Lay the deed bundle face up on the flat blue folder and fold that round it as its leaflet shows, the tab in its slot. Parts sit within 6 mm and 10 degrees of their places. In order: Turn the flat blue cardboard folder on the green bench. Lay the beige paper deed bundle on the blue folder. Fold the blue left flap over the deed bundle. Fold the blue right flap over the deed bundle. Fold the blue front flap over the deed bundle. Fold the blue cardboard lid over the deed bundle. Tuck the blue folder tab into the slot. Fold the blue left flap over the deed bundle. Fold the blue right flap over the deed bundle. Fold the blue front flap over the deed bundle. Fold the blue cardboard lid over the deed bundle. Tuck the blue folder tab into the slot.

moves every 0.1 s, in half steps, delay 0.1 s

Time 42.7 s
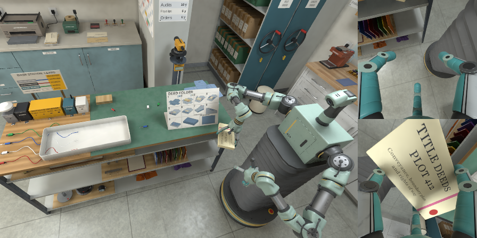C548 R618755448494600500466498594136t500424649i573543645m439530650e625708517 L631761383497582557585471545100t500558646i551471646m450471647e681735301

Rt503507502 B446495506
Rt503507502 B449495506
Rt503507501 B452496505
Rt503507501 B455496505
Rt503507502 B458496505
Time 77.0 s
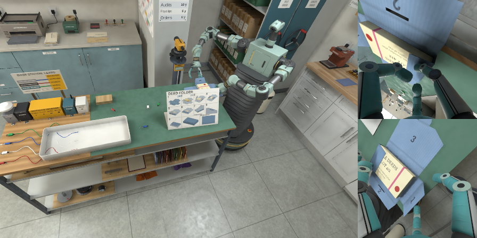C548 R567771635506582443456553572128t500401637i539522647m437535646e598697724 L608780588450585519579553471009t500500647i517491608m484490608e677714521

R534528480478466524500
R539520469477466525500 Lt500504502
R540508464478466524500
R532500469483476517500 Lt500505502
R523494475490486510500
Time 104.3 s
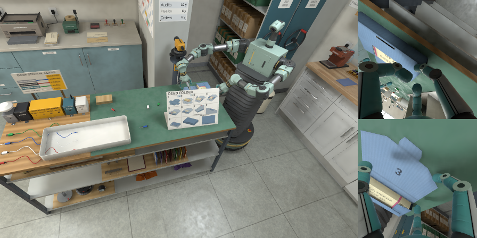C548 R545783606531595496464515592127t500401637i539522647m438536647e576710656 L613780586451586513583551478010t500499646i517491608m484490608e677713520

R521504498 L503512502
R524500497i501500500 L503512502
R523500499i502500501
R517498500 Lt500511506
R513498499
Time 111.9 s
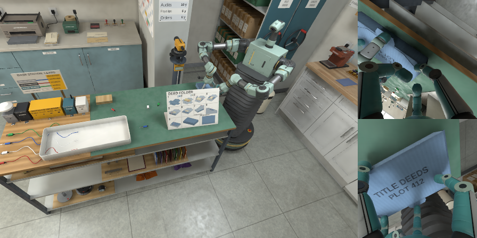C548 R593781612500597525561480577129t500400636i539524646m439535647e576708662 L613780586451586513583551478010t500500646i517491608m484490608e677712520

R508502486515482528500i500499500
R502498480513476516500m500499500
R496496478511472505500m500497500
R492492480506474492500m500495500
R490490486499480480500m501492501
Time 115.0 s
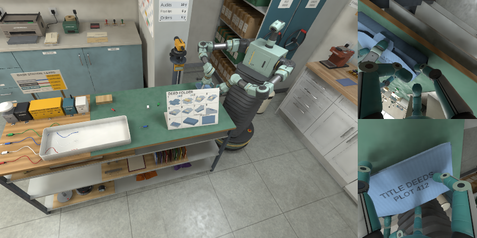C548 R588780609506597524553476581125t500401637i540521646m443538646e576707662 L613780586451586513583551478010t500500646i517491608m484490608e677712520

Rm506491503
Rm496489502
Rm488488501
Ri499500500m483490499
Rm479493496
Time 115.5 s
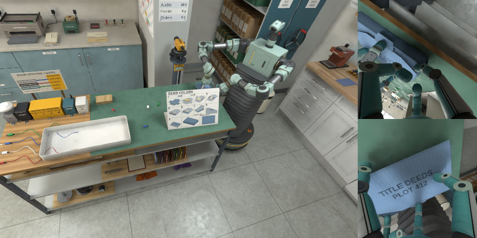C548 R588779609506597524553476581125t500401637i540523646m441533648e576707662 L613780586451586513583551478010t500500646i517491608m484490608e677712520

R503500500500502503500m483498494
R508496510501514496500m492504495
R512490521501524491500m505512497
R513488526509530491500m514510501
R514486522512526496500m513504503
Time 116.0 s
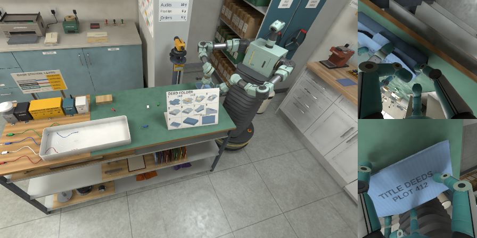C548 R589779611510596524558474577134t500401637i539523646m428536643e576707665 L613780586451586513583551478010t500500646i517491608m484490608e677712520

R510490502512504501500i500500501m508498503
R506494485508478506500 Lt500509505
R503500475504464508500
R498502474500460510500i499499500
R498502479498466510500m500499501
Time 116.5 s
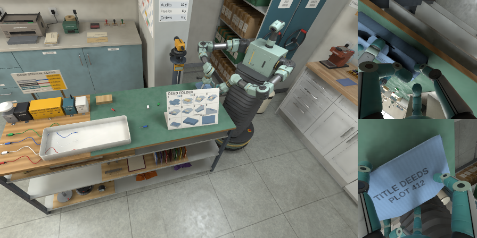C548 R590778610508595530555471578128t500401637i539523647m438537646e575706659 L613780586451586513583551478010t500500647i517491608m484490608e677712520

R497502483498472510500
R501502488497482508500m501497501
Rm503496502
Rm504496502
Rm505496502 Lt500510504
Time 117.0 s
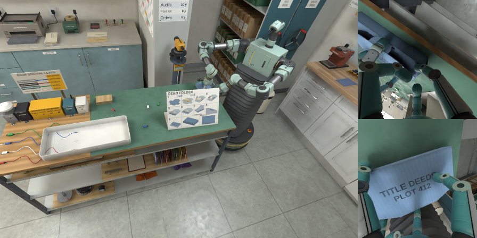C548 R589779608498596529544474586127t500401637i539522647m438535647e575705656 L613780586451586513583551478010t500499647i517491608m484490608e677712520

Rm504497501
Rm503498499
Rm501500498
Lt500510505
hold
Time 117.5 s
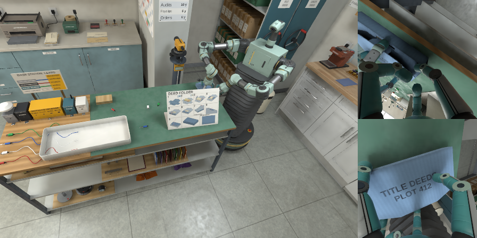C548 R589779607498596529544475586125t500401637i539522647m441534646e575705656 L613780586451586513583551478010t500500646i517491608m484490608e677712520

hold
hold
hold
R502498501498498499500
R502498501498498496500
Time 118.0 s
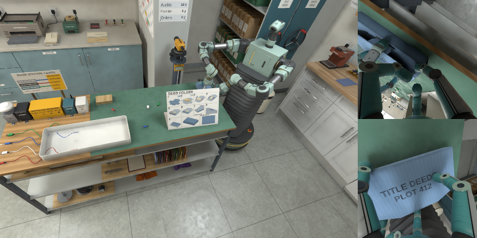C548 R589779607498596529544475586126t500401637i539522647m440535646e575705656 L613780586451586513583551478009t500500647i517491608m484490608e677712520

R500500500495500494500
R500500500495500494500
hold
R502500501m498501502
Ri500500499m499500502 Lt500509504
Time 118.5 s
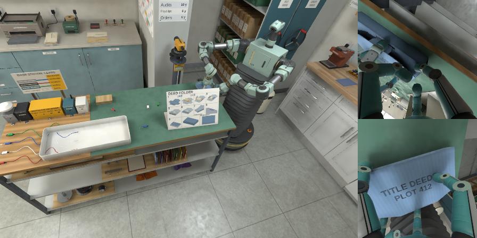C548 R589779607501596527543476587127t500401637i539522647m439535646e575705658 L613780586451586513583551478009t500500647i517491608m484490608e677712520

R502500501498500499500m500499503
Ri501500499m501499501
Rm501500500
Ri501500500m502500498 Lt500509505
Ri501500501m500501497
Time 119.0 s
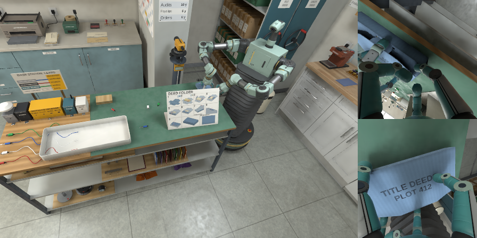C548 R589780607501597526543476587128t500401637i539522646m438536647e575706659 L613780586451586513583551478010t500500646i517491608m484490608e677712520

R502498497500496500500i501500502m500501497
R502498497500492500500m500500497
R502498497500494497500i500500502m500499500
R503498500498496496500m500499501
Ri498498500m502498504
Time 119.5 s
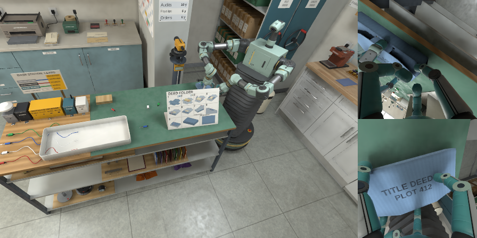C548 R589779607501597526541476588129t500401637i540524648m438536645e575705658 L613780586451586513583551478010t500500647i517491608m484490608e677712520

hold
R503500500498500499500 Lt500510504
Ri500499498m501500500
R503498500
Ri500499497m501500499
R503498502500502500500i500500499m502499499
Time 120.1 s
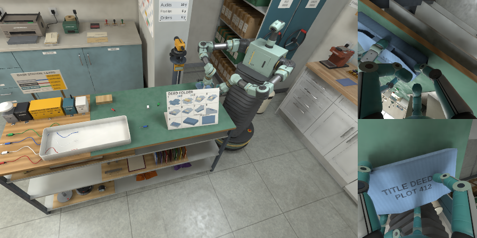C548 R589780607502597525541476588127t500401637i539522646m438536647e575706659 L613780586451586513583551478009t500500646i517491608m484490608e677712520

R509496511500512500500
R513496524503528500500i500501501
R517494534503542500500
R522494542504552498500i500500501m499500501
R520494541502554497500i500500501 Lt500509505
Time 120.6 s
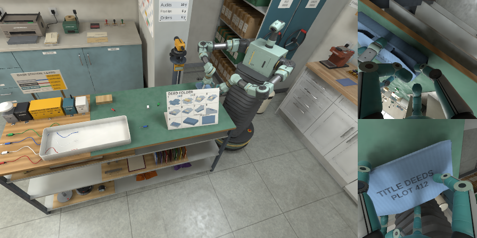C548 R591779611507597525556475579127t500400637i539523646m440535646e576707664 L613780586451586513583551478009t500500646i517491608m484490608e677712520

R516496536499550494500
R512500525495536494500
R508502516487522494500
R505504511485512494500
R503504507482506495500
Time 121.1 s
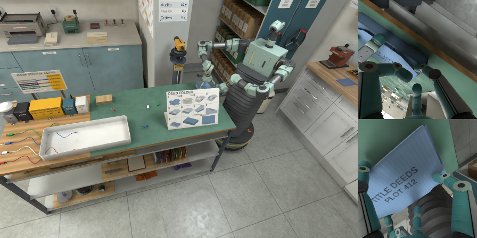C548 R593779616516597518572476565128t500400636i539522646m439535647e577710674 L613780586451586513583551478010t500500647i517491608m484490608e677712520

Ri500502500
hold
Ri501504502
hold
Ri501505503
hold
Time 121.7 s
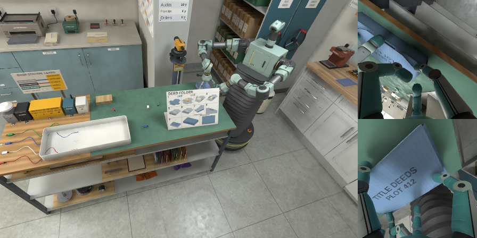C548 R593779616517598513573479565127t500401637i539522647m439535647e577710677 L613780586451586513583551478010t500500647i517491608m484490608e677712520

Ri502506503
R501502498509498501500i502506502
R496498495519496504500i503506501
R491494491525496503500i504505499
R485488490523496502500i502500497 Lt500510504
R489486492517498500500i499496498
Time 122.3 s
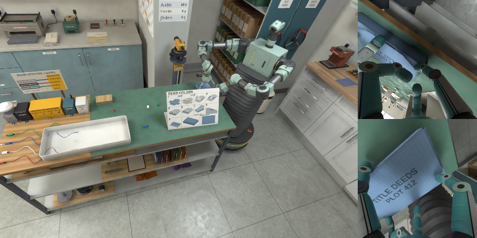C548 R592779615516596524572472564130t500401637i541527647m439535647e576709670 L613780587451586513583551478010t500500647i517491608m484490608e677712520

R493490495
Ri498497500
Ri499498500
Lt500509504
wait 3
R505502503490502498500 Lt500508505
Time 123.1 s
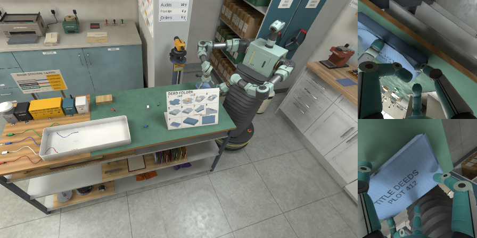C548 R591778615516595528572469563128t500401637i540523646m439535647e576708667 L613780587451586513583551478010t500500646i517491608m484490608e677712520

R508506506479504495500 L504504501
R509508509473504493500 L497492493500506500500
R507508507473504493500 L488480482500514500500
R507504505481504496500 L469480461500532503500e513460478
L453488442502546504500e517444473
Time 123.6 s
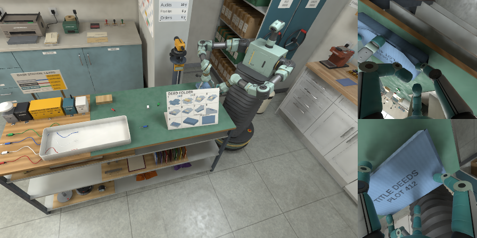C548 R592779616520597514572476565127t500401637i540523646m439535647e577710676 L611778585452586516582551472013t500506650i517491608m484490608e678710519

Ri499499501 L447506433504550505500t500503501e508440481
Ri498499501 L449522437504546508500t500498499e496444495
R503502502498500499500i496499502 L460532460504532508500t500494497e483462510
Ri493499501 L473534486e476482520
Ri492498501 L484526508t500498498e477498523
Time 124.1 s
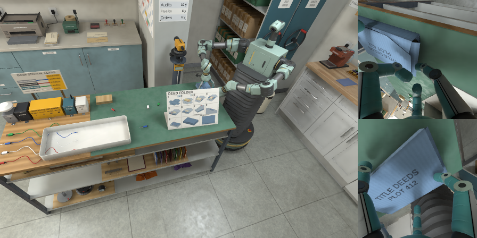C548 R592779616520597512573477565128t500401637i540523647m439535647e577710677 L602782575455584531569555453011t500498646i517491608m484490608e677700517

Ri491499500 L492518521t500502501e476506524
Ri491499500 L493512527t500505503
Ri492499499 L495510528t500506504
Ri494499499
R503500500i496498498
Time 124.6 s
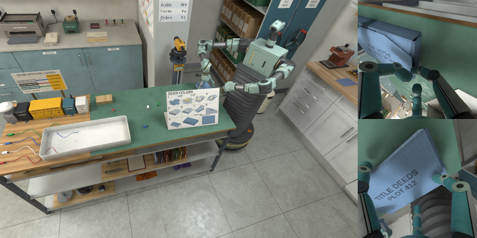C548 R592779616520597512572477565125t500401637i535524647m439535647e577710677 L600783578454583531568555452015t500491641i517491608m484490608e674700520

R500480503494500501500i501496498 Lt500511507
R498458510487498501500i505495499 Lt500512508
R489448526472496505500i507499500 L506508509t500513508
R482452543454496509500i504502501 Lt500514509
R472466556440494512500 Lt500516509
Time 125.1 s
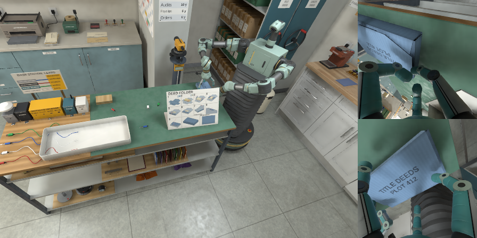C548 R590774618518598501572486568126t500401637i539520645m439535647e579707687 L600783578454583532568556452015t500492641i517491608m484490608e674700520

R471482562438494512500i500502501 Lt500517510
R472508556443494511500 L507510507t500518510
R479532544454496509500 L508510503t500519510
R491544520468498507500 Lt500520511
R498544499 Lt500522511
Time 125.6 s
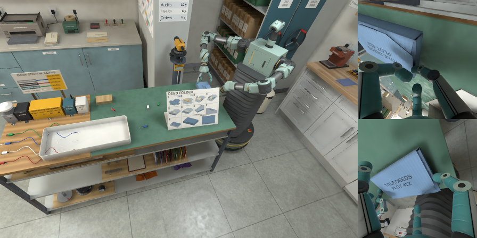C548 R586776627512594467569516570127t500401637i539522646m439535647e591703713 L600782578454583532568556452014t500493643i517491608m484490608e674699520

R505530482 Lt500523511
R508516474 Lt500523511
R509506477 Lt500524511
R508500481i499500500 Lt500525511
R506498487 Lt500525511
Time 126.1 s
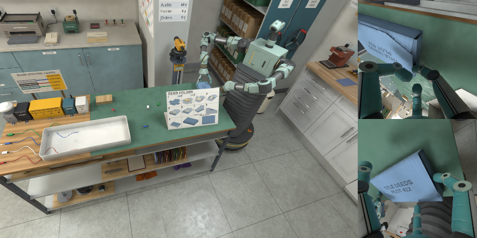C548 R586780624511593464569519570128t500401637i540523646m439535647e590706711 L600782578454583532568556452013t500495644i517491608m484490608e674699520

Ri496500501 Lt500526511
Ri495499501
Ri494499501 Lt500527511
Ri493498500
Ri492498499 Lt500528510
Ri492497498
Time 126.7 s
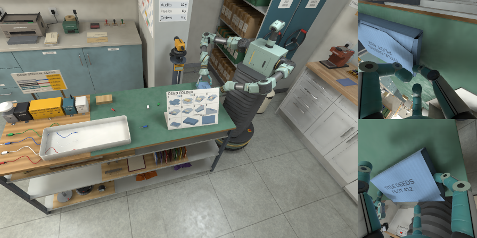C548 R586780623511593464569519570127t500401637i539523647m439535647e589706711 L600781578454583532568556452012t500496645i517491608m484490608e674699520

Ri492497497 Lt500529511
Ri493496497 L510520507t500529511
Lt500529511
Ri494496498 Lt500530511
Ri494496500
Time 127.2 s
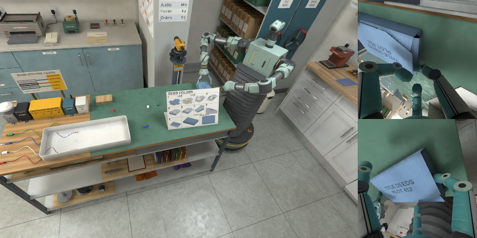C548 R587780623511593464569519570127t500401637i539523645m439535647e589706711 L600781578454583532568556452011t500498645i517491608m484490608e675699520

R502496501i494496501 L513520506
R496490517i493496502 L517514493t500529510
R491478533496504499500i492496502 L528502481501498496500
R490456549491514499500 L546478473500492497500
R492432556484524498500i500501500 L562452468500486500500t500526509
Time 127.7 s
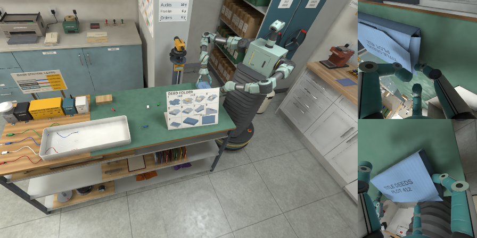C548 R585778626511592463570519569123t500401637i534520648m439535647e592703715 L601781575454583531568556453014t500507650i517491608m484490608e677698517

R496412554478532497500i505503499 L566422476502482504500t500499500
R499404550473536496500 L567408481504482505500t500483495
R501406544473538496500 L564410489504482505500t500480494
R501416537475534497500 L557418492502484504500t500484494
R501430530480528498500i501501500 L546434493502486504500t500489495
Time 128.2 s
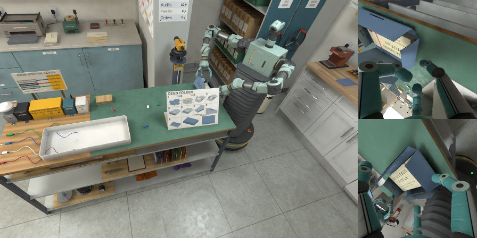C548 R584762635503586448583527549126t500401637i538522647m439535647e605690730 L613767571449582527572558461015t500509651i517491608m484490608e688689508

R502448521485520497500 L533450494500490503500
R501466513491512499500 L522468496
hold
L506492499500498500500
hold
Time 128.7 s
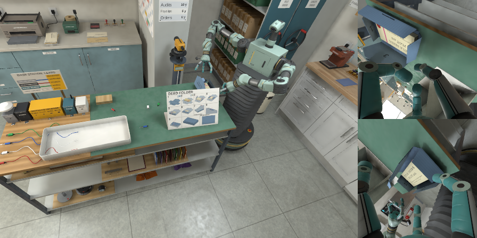C548 R584754638497581442588529537127t500401637i538523647m439535647e611685735 L618760570447581525573559466010t500500647i517491608m484490608e692686506

hold
R504498501
R503498500500498503500 L500498503501496498500
R500498497503490507500 L489500512502484490500
R493500495505480513500 L474502523503470478500
R487500494508468520500 L455504537504450463500
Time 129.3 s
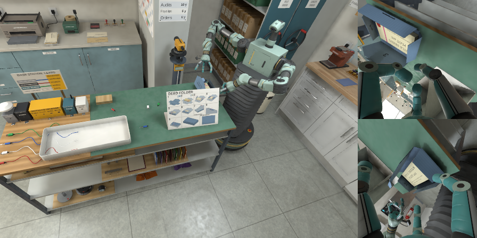C548 R584754638497581442587531539127t500401637i538523647m439535647e610685734 L617760570448582523576557470010t500500647i517491608m484490608e689685508

R484502491509460526500 L440508543505436452500
R487500491511452530500 L431510552505428445500
R494500488513450531500 L431512556505424445500
R500496486513448531500 L431522564505426445500
R506496485511448530500 L441534563505434452500
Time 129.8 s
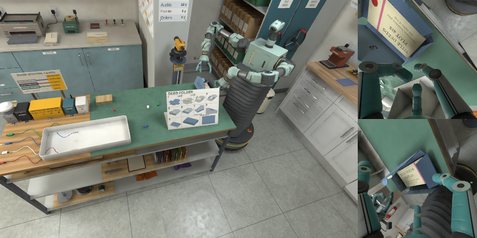C548 R581755637499585447566540563127t500401637i538523647m439535647e606688731 L605763578471595507595528509010t500500647i517491608m484490608e667683530

R510494485511446530500 L460544550504456466500
R513496485512446528500 L482550529503476482500
R516494484512446528500 L496550509
R517494483510446527500 L503546495
R518494485510446527500 L506534485
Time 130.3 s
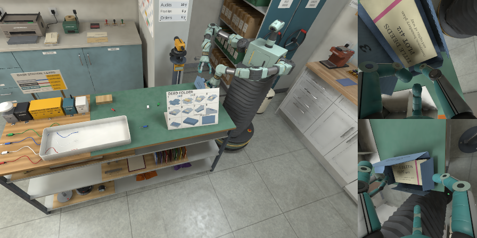C548 R582755634500589454530544585127t500401637i538523647m439535647e601691727 L599772586488599504594510533010t500500647i517491608m484490608e659690542

R518494485512444525500 L511524474
R519494487510444524500 L516510457
R520494485511444522500 L521506446499500502500
R523494485511444522500 L523508440497500505500
R523496485511444522500 L523518440497498508500
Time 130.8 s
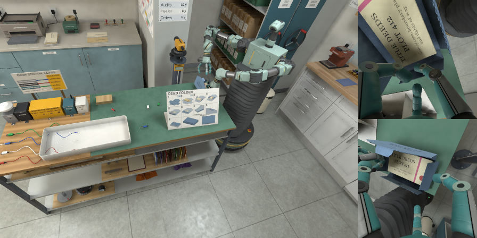C548 R585754631502592461490539591127t500401637i538523647m439535647e597695722 L601776579488599504594511533010t500500647i517491608m484490608e662692537

R523496485509444521500 L522530445498498510500
R522498483511442520500 L520538451496498512500e529530459
R522498483509442519500 L518538461496500512500
R519500484510442517500 L514530473494500513500
R519502484510442517500 L510524483494500513500
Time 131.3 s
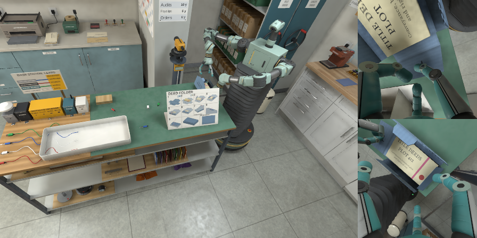C548 R589754628503595468451529582127t500401637i538523647m439535647e592699716 L604782569481598501593518533009t500500647i517491608m484490608e667696529

R519504484510442517500 L508516489496498512500
R519508484508440516500 L507508493
R520510482510440514500e473512454 L506498492498500506500
R522512483510440514500 L510482485498500506500
R522512486509442511500 L513468475496500509500
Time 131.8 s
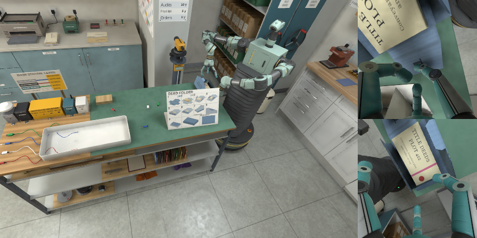C548 R592756625504597476420518557127t500401637i538523647m439535647e588702708 L604785567475597499591524533010t500500647i517491608m484490608e669697527

R525514488508444510500 L515454464496498512500
R523514492506450509500 L517448463496498512500
R522512493506458509500 L515454469496500512500
R518508495505470506500 L512464479496500509500
R511504498502482504500 L508478489497500508500
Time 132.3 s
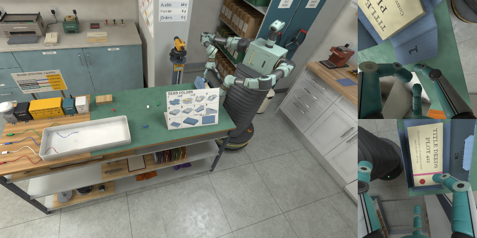C548 R596759623505598482404510528127t500401637i538523647m439535647e585703703 L606777560468595497589532533010t500500647i517491608m484490608e674691520

hold
hold
hold
hold
R506500487
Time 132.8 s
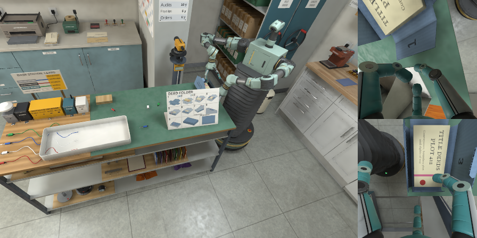C548 R597760623505598483403509522127t500401637i538523647m439535647e584703702 L607775559465594496588534533010t500500647i517491608m484490608e675690520

R508502474
R511508456
R515512444502498501500
R515522440
R514530442
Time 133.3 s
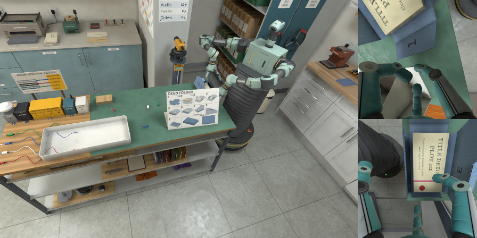C548 R598762616505599484403509522127t500401637i538523647m439535647e581707693 L607775559465594496588534533010t500500647i517491608m484490608e675690520

R510538458500500500500
R506542475
R501542491
R500540503
R495532518497500500500
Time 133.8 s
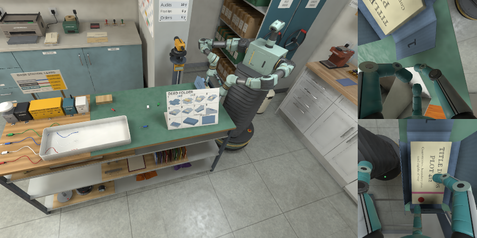C548 R599770611505599484403509522127t500401637i538523647m439535647e580712688 L607775559465594496588534533010t500500647i517491608m484490608e675690520

R489520534496500499500
R482502546490500498500
R479488554483500496500
R477484560477500494500
R477486564476500493500 L504498501500502500500
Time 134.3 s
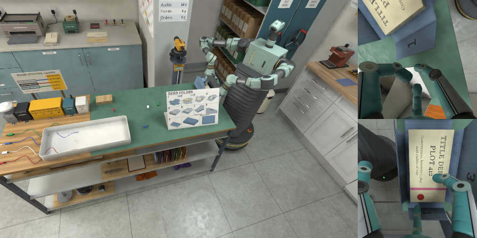C548 R595772618507597477403512521127t500401637i538523647m439535647e585709702 L607775559465594496588534533010t500500647i517491608m484490608e675690520

R477494564476500493500 L507502500500510500500
R476502562476500493500 L509508501497522500500
R478512555476500493500 L512514501496538502500
R478516548474500492500 L513520502495550504500
R482510543472502495500 L514522505495558504500
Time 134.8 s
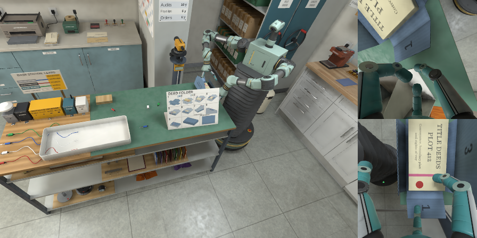C548 R591773630513591461404521518126t500401637i538523647m439535647e595700719 L608777560464593500592535517010t500500647i517491608m484490608e676690518

R481498541468504500500m499501500 L514522508495562504500
R481480545465506505500 L514518512495562504500
R479464551465508507500m498502499 L513514516495562504500
R479460551464508509500m499501500 L509510521495560504500
R481464545465506512500 L507504525495554504500
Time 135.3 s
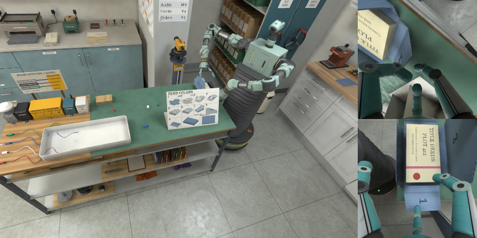C548 R587769638510581442404523516127t500401637i538523647m438536647e605689730 L610782562465593511590537478010t500500647i517491608m484490608e678691517

R488480528468506511500m501499500 L504502522496546502500
R495492511473506510500m501499500 L505500518496536502500
L504500512499522502500
R503500500
L503498502
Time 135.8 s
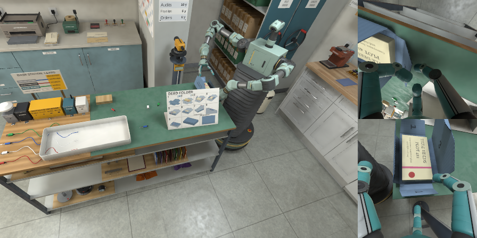C548 R585767641503570429403520516127t500401637i538523647m439535647e610686734 L610782566467593517582538457010t500500647i517491608m484490608e677691518

hold
hold
hold
R510496483499500502500 L503496507
R516496467498500503500 L502494514
R522496455 L503494520
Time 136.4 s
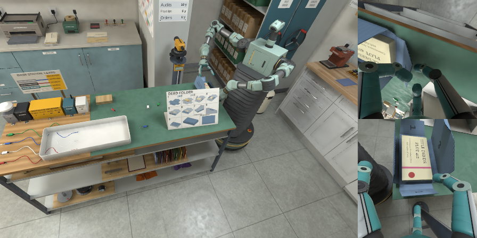C548 R586767640503570429403520516127t500401637i538523647m439535647e609686733 L610782566467593518582538457010t500500647i517491608m484490608e676691518

R522494452498500503500 L501492523
R522488452 L497482532501502498500
R518482454 L493470541
R518482454 L489464551503504500500
R518484454 L486468554503504500500
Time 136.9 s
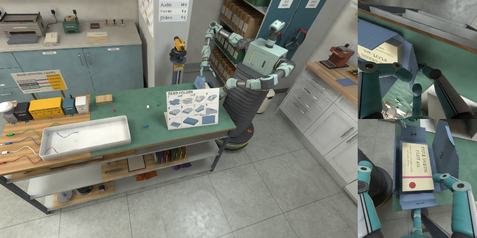C548 R589766631502569428403518515127t500401637i538523647m439535647e605688730 L609779572467593518582537457010t500500647i517491608m484490608e673689521

R518488454 L485476556506504499500
R518492454 L486486554
R517496455 L487494550506502499500
R517500455 L489500546506502499500
R517504458 L490506539506502499500
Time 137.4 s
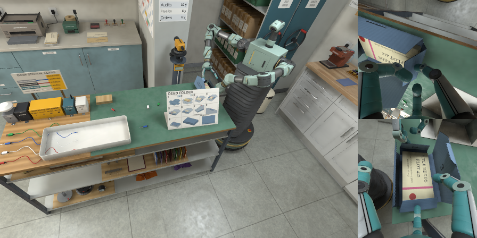C548 R591765622502569428403518515127t500401637i538523647m438536647e601694726 L606776582469592522581538456009t500500647i517491608m484490608e669689526

R516508460 L493510531506504499500
R515510464 L495512524
R512510472 L497512518504504498500
R510508483m501499500 L499512512504502498500
L501510506504502498500
